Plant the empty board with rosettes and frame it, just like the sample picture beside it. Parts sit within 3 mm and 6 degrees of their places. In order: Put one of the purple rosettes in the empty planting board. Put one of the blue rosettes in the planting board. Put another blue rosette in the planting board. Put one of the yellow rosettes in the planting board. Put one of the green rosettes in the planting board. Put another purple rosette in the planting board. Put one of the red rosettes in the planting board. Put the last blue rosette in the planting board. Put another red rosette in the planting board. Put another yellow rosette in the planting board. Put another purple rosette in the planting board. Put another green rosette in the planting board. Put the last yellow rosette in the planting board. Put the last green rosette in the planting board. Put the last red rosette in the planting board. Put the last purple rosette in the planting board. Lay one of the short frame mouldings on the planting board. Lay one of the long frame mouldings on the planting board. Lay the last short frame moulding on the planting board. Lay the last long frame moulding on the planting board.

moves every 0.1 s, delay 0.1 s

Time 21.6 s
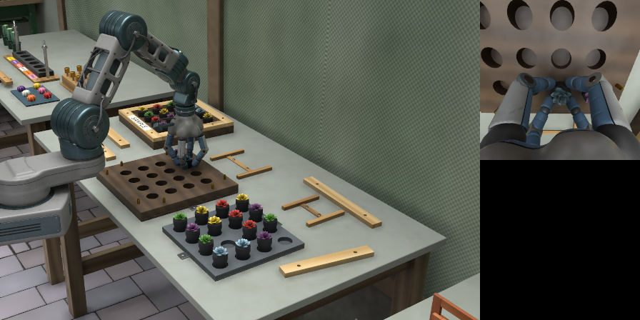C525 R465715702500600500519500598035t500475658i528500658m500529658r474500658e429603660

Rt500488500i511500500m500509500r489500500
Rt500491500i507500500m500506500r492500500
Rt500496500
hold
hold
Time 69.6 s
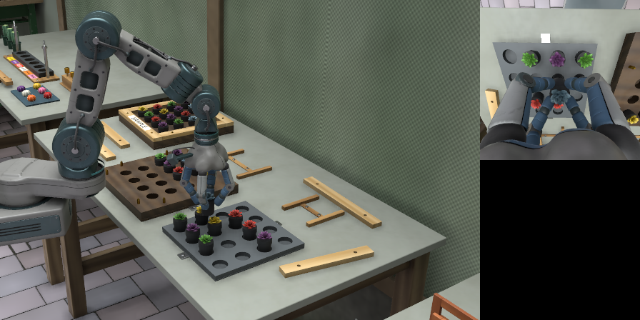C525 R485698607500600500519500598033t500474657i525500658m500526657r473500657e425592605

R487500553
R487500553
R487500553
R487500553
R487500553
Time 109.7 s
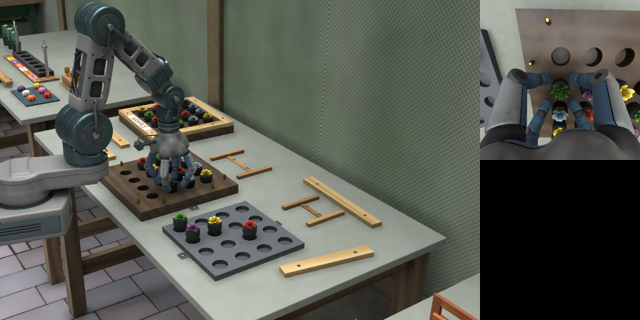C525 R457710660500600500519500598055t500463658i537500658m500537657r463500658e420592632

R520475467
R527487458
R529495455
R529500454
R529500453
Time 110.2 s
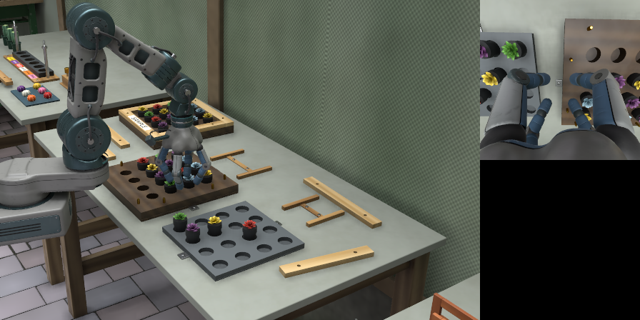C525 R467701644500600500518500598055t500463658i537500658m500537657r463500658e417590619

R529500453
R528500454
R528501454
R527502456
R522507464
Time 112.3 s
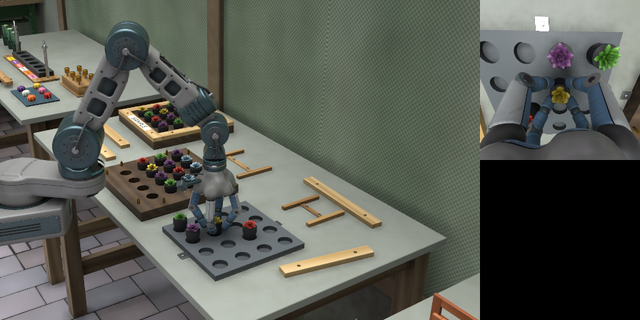C525 R490716608500600500519500598035t500473658i527500659m500527658r473500659e441598605

R500499500t500506497i488500496m500493496r512500496
R500495500t500508497i487500495m500492495r513500495
R499483500m500491496
R498471502i488500496
R491464511
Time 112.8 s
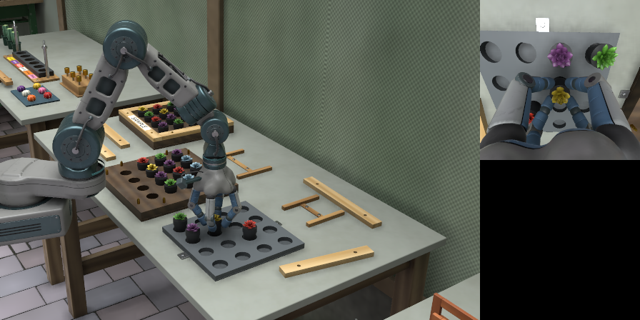C525 R490713608500600500519500598033t500474657i526500658m500526657r474500658e438597605

R483464521
R474474531
R469486537
R467495540
R466498540
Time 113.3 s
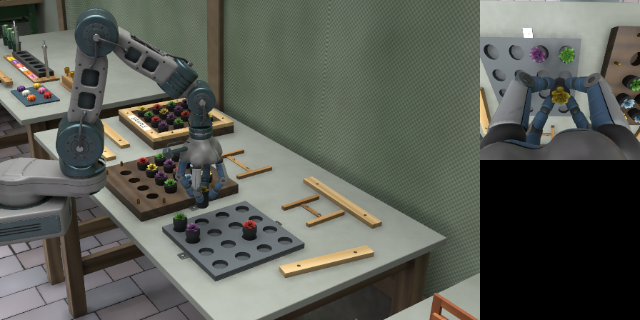C525 R481699618501600500519500598033t500474657i526500658m500526657r474500658e422591609

R466500541
R466500541
R466500541
R466500540
R466500540
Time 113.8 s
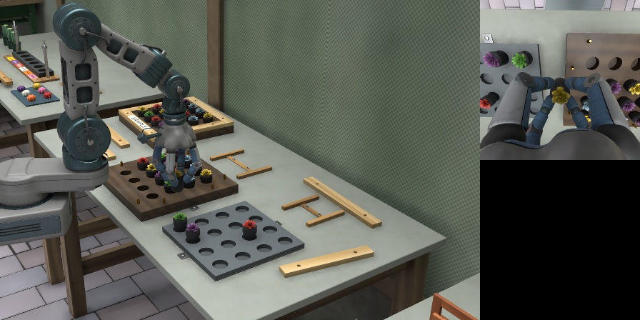C525 R461698642501600499519500598033t500474657i526500658m500526657r474500658e409590615

R466500541
R466500541
R466500540
R466500540
R466500540
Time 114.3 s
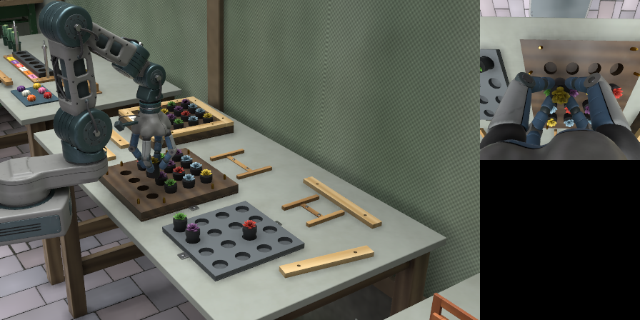C525 R443698663501600499519500598033t500474657i526500658m500526657r474500658e402590621

R466500540
R466501540
R468508538
R472516535
R481522523
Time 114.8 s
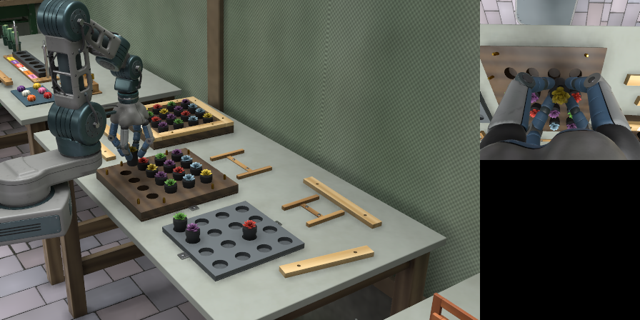C525 R424699684500600499519501598033t500474657i526500658m500526657r474500658e399590633

R491523510
R498515502
hold
hold
hold
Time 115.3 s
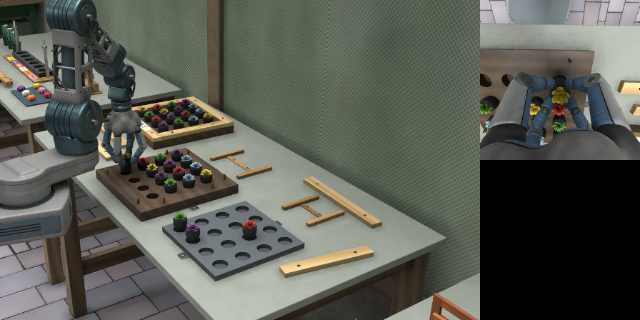C525 R419708690500600499519501598033t500474657i526500658m500526657r474500658e400590645

hold
R500508500
R500517499
R500519500
R500515500i488499495r511499496
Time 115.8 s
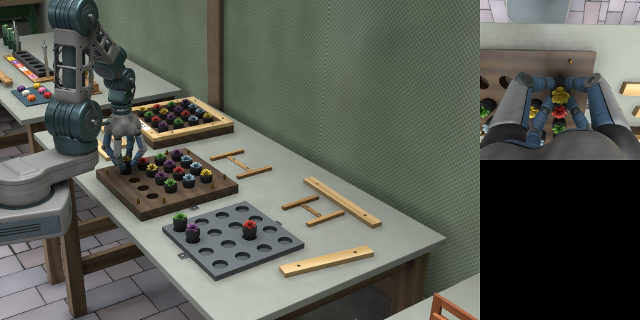C525 R419711690500600500519500598033t500474657i526500658m500526657r474500658e402591648

R500508499
hold
R501501500
hold
hold
R500500500
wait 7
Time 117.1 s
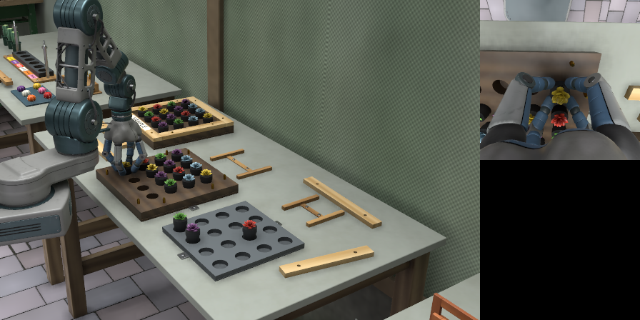C525 R419715690500600500519500598034t500473657i526500658m500526657r474500658e403591651

Rt500504499i492499497m500494498r508499498
Rt500501499i498500499m500498499r502500499
R501501500t500499500i501500500m500501500r499500500
Rt500497500i503500500m500503500r497500500
Rt500495500i506500500m500506500r493500500
Rt500489500i512500499m500512500r488500499
Rt500492500i509500499m500508500r491500499
Ri505500499r495500499
Rr499500500
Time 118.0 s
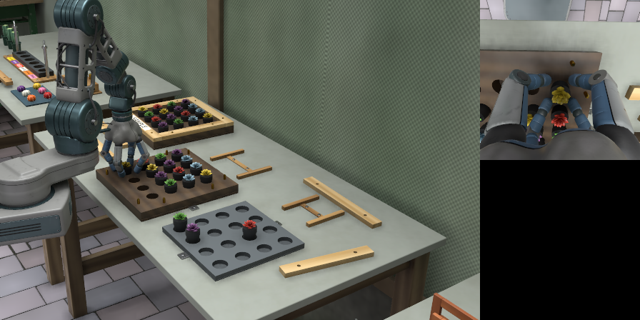C525 R419715690500600500519500598053t500463657i536500658m500536657r464500658e403591651

hold
R500496500
R501480499e500497476
R504466494e502495457
R513466478e507496447
R521476463e510498446
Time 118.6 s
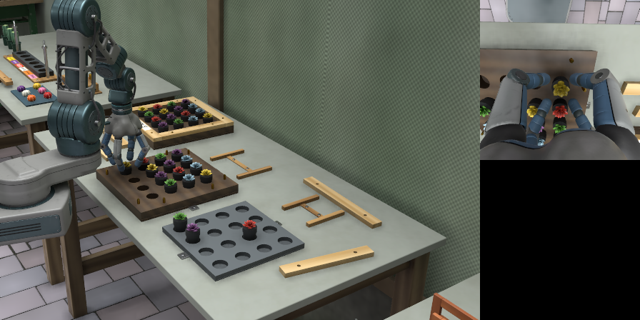C525 R420708689500600500519500598055t500463658i537500657m500537657r463500658e403590642

R527488455e512499450
R529496451e513499456
R530500451e511500460
R530500451e509500462
R529500451e506500464
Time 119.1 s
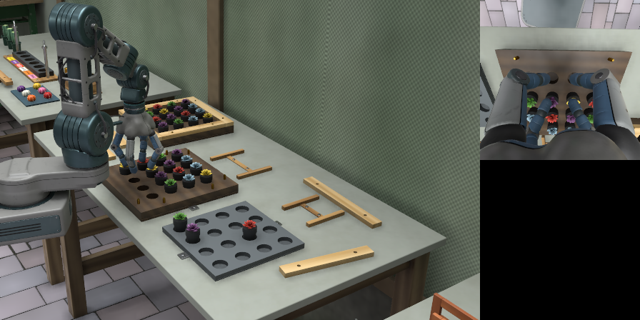C525 R434702666500600500518500598055t500463657i537500657m500537657r463500658e409590617

R529500450e504500467
R530500451e503501469
R530500451e502501473
R530500450
R530500451
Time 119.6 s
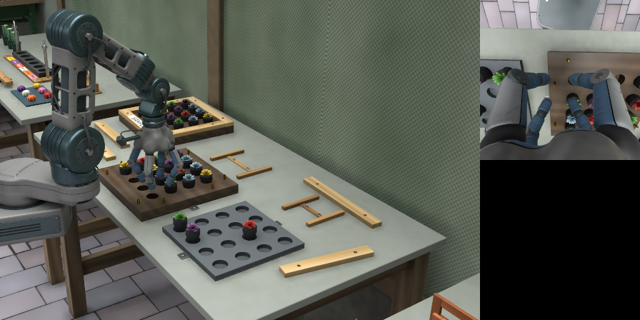C525 R450701641500600500518500598055t500463657i537500657m500537657r463500658e412590600

R529501451
R528502453
R523507462
R516510473
R508507486
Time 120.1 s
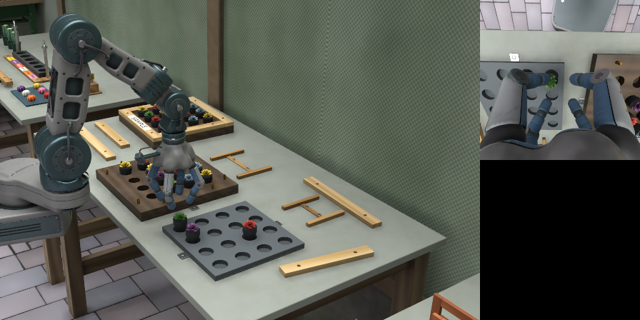C525 R465703617500600500518500598055t500463658i537500657m500537657r463500658e415591592

hold
hold
R500500501
Rt500501500i499500500r501500500
R500509500t500505500i496500500m500496500r505500500
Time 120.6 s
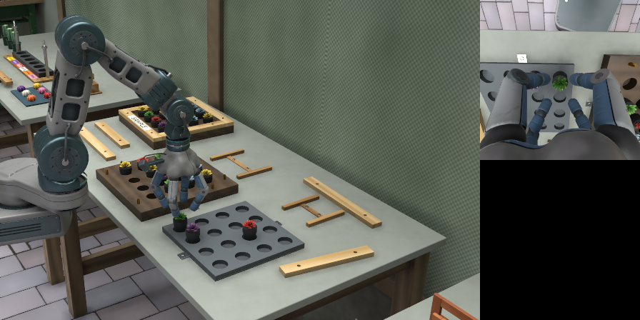C525 R467705613500600500518500598055t500463658i537500657m500537657r463500658e417592592

R500524501
R500529501t500505500i496500500m500496500r505500500
R500524500t500505500i496500500m500496500r505500500
R500514500t500505500i496500500m500496500r505500500
R500506500t500505500i496500500m500496500r505500500
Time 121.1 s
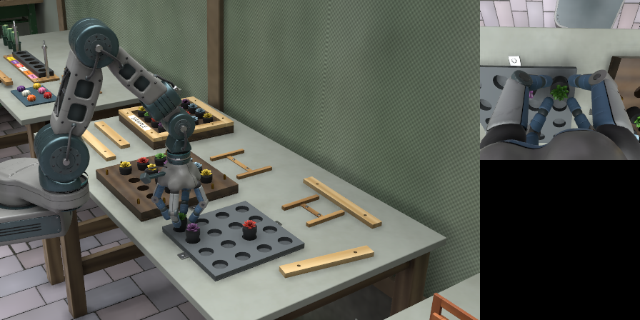C525 R467715613500600500518500598045t500469658i533500657m500532657r468500658e424594595

Rt500505500i496500500m500496500r505500500
Rt500505500i496500500m500496500r505500500
Rt500505500i496500500m500496500r505500500
Rt500501500i499500500m500499500r502500500
R500499500t500504498i495500498m500494498r506500497
R500498500t500506497i491500496m500490496r510500495
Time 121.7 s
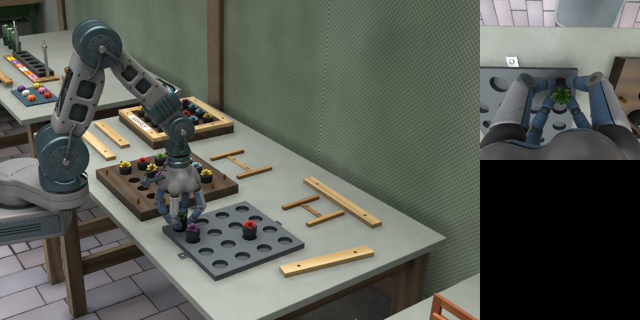C525 R467716613500600500519500598035t500475658i528500658m500528658r474500658e425595596

R500488500
R499475500
R495466508
R489462519
R482469531
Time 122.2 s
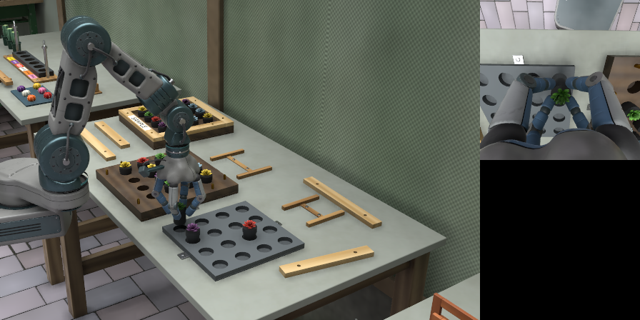C525 R466707614500600500519500598033t500476657i527500657m500528657r475500657e418592593

R476481540
R473493545
R473498547
R473500546
R473500546
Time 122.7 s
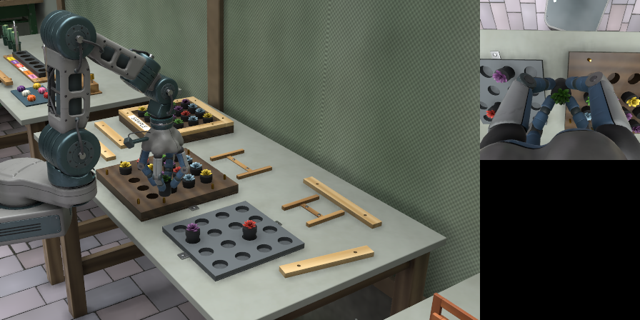C525 R454698634501600499519500598033t500476657i527500657m500528657r475500657e410590596

R472500546
R472500546
R472500546
R473500546
R474505545501500500500
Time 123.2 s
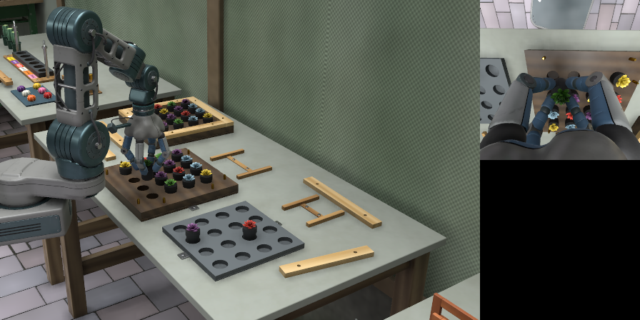C525 R439698659500600499519501598033t500476657i527500657m500528657r475500657e411590608

R475513542
R481520532
R489523518e506507526
R496518506
R500508499
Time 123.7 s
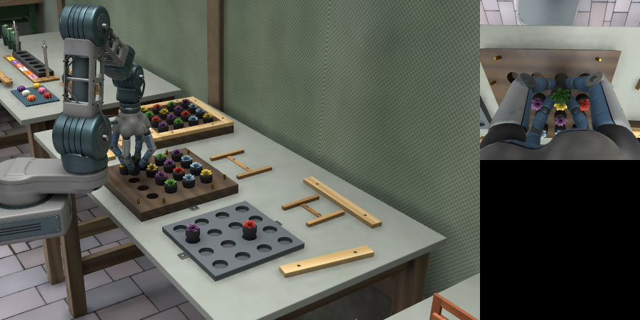C525 R427706677501600499519501598033t500476657i527500657m500528657r475500657e413592626

hold
hold
hold
R500500500
R500501500
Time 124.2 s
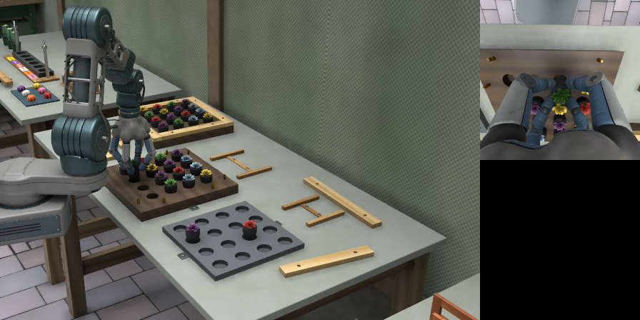C525 R427708677500600500519500598033t500476657i527500657m500528657r475500657e414593627

R500505499
R501509498
R501513499
R500515499
R500513500
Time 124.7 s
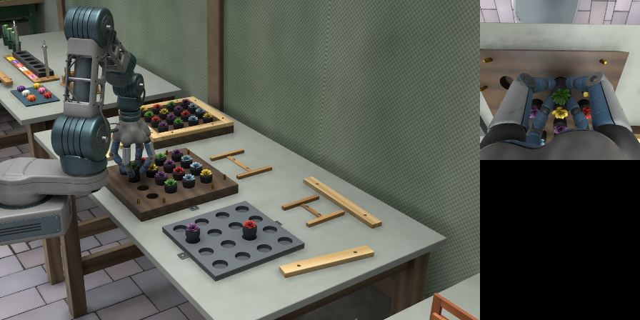C525 R428711677500600500519500598033t500476657i527500657m500528657r475500657e415593629

R500509500
R500505500
Rr508501497
hold
hold
R500500500
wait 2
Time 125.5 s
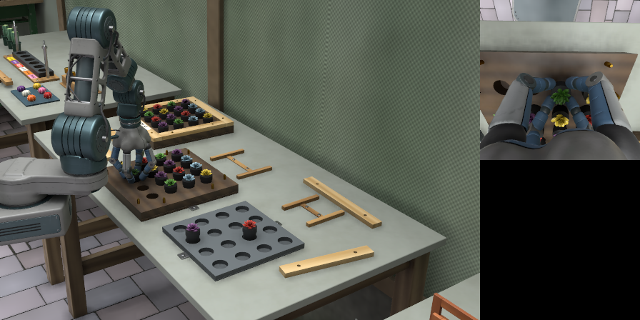C525 R427715677500600500519500598034t500475657i528500657m500528657r474500658e415595632

hold
Rt500505498i494500498m500492497r507500498
Rt500502499i498500499m500497499r502500499
R501501500t500499500i501500500m500501500r499500500
Rt500497500i503500500m500503500r497500500
Rt500495500i505500500m500505500r495500500
Rt500488500i511500500m500511500r488500500
Rt500490500i509500500m500507500r490500500
Ri504500500r493500500
Rr498500500
hold
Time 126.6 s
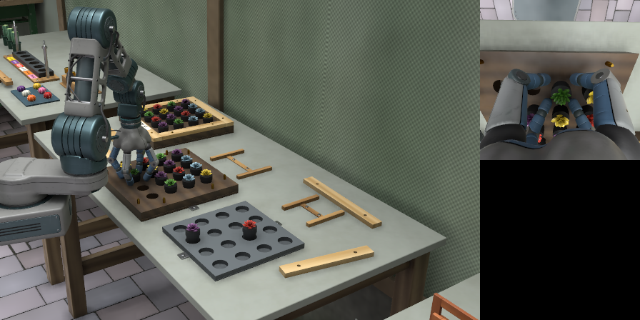C525 R428716677500600500519500598055t500463658i538500657m500537657r463500658e415595632

R500498500
R500483499
R503467497
R515465487
R529474475
R538486466
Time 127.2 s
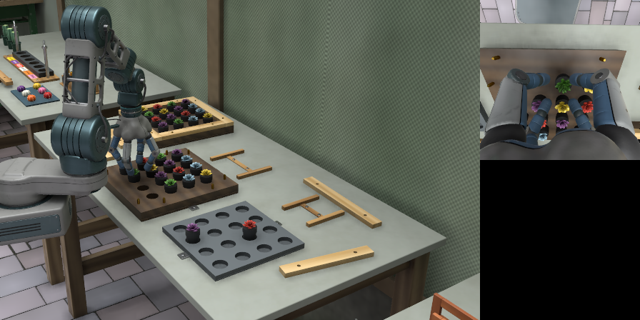C525 R430705675501600500519499598055t500463658i537500657m500537657r463500658e414592623

R541495463
R542499463
R542500463
R542500463
R542501463
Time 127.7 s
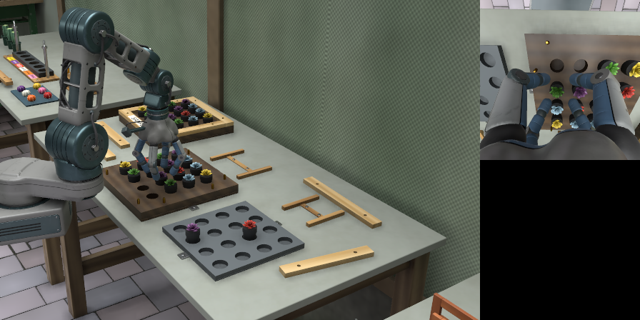C525 R452701656500600500519500598055t500463658i537500657m500537657r463500658e417591611

R542500463
R542500463
R542500463
R542500463
R541500463
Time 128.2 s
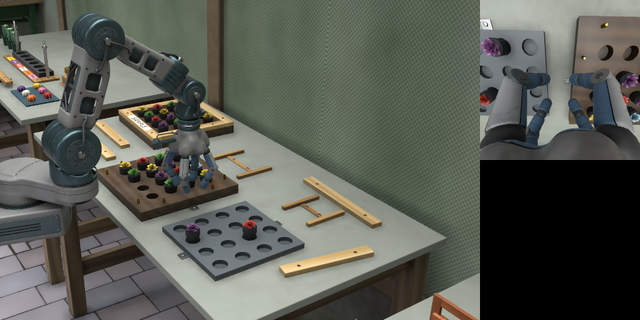C525 R474701637500600500519500598055t500463658i537500657m500537657r463500658e425594605

R542500463
R542500463
R542500463
R542500463
R541501464
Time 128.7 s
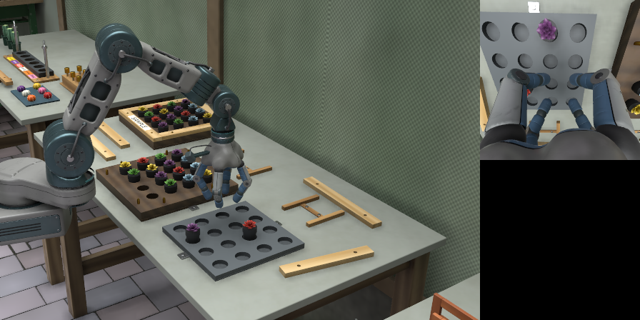C525 R497701617500600500519500598055t500463658i537500657m500537657r463500658e437599600

R534506470
R525510478
R514508489
hold
hold
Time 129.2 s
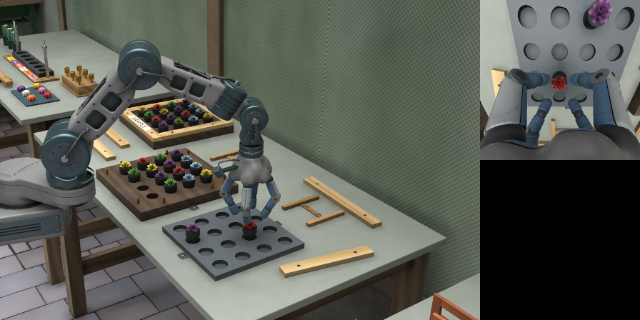C525 R513705604500600500519500598055t500463658i537500657m500537657r463500658e449607596

hold
hold
R500515500t500505500i496500500m500495500r505500500
R500529500
R500530500t500505500i496500500m500495500r505500500e510513498
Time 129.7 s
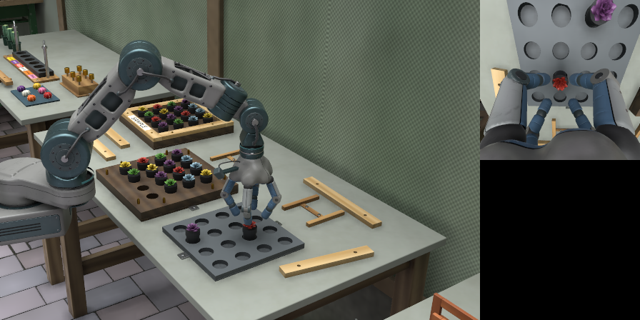C525 R513706604500600500519500598054t500463658i536500657m500536657r464500658e449607596

R500521500t500505500i496500500m500495500r505500500
R499510500t500505500i496500500m500495500r505500500
Rt500505500i496500500m500495500r505500500
Rt500505500i496500500m500495500r505500500
Rt500505500i496500500m500495500r505500500
